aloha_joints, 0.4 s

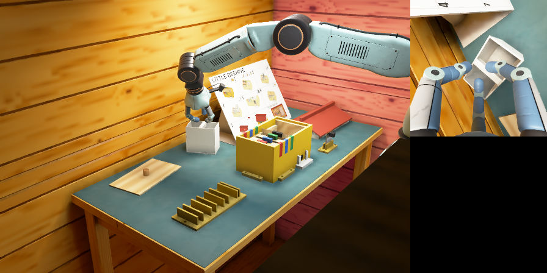R joints 0 67 44 -36 64 -82, 704 -132 131, 8 -52 -85, -13 84 -53, 26, tips 0 -21 146, 18 11 147, -18 11 146. Torso joints 314. Base. Camera 98 1192 663, 38 -84 -39, -92 -40 -3
[0.001, 1.170, 0.774, -0.624, 1.109, -1.439, 0.19, 0.000, -0.021, 0.146, 0.018, 0.011, 0.147, -0.018, 0.011, 0.146, 0.314, 0.000, 0.000, 0.000]

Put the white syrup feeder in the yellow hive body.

[0.002, 1.178, 0.772, -0.627, 1.099, -1.434, 0.19, 0.000, -0.021, 0.146, 0.018, 0.011, 0.147, -0.019, 0.011, 0.146, 0.314, 0.000, 0.000, 0.000]
